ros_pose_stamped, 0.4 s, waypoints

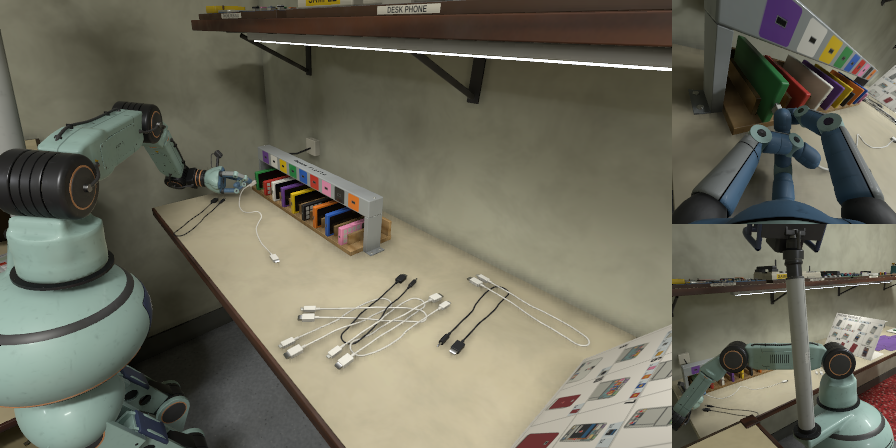R 514 368 48, 78 -62 -8, -63 -77 -9, 16, tips 0 29 102, 6 2 143, 10 -8 130. Base. Camera 2 -806 536, 54 70 -46, 80 -60 1
pose: {position: {x: 0.5142, y: 0.3679, z: 0.0479}, orientation: {x: 0.682, y: -0.277, z: 0.649, w: 0.194}}
gripper: {position: 0.0159}
thumb: {thumb_x: 0.0000, thumb_y: 0.0289, thumb_z: 0.1015}
index: {index_x: 0.0057, index_y: 0.0016, index_z: 0.1425}
middle: {middle_x: 0.0105, middle_y: -0.0079, middle_z: 0.1303}
base: {forward: 0.0000, left: 0.0000, turn_left: 0.000}

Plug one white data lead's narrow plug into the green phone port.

pose: {position: {x: 0.5074, y: 0.3651, z: 0.0445}, orientation: {x: 0.684, y: -0.276, z: 0.647, w: 0.195}}
gripper: {position: 0.0170}
thumb: {thumb_x: 0.0000, thumb_y: 0.0287, thumb_z: 0.1021}
index: {index_x: -0.0074, index_y: -0.0042, index_z: 0.1342}
middle: {middle_x: 0.0113, middle_y: -0.0060, middle_z: 0.1309}
base: {forward: 0.0001, left: 0.0000, turn_left: 0.000}
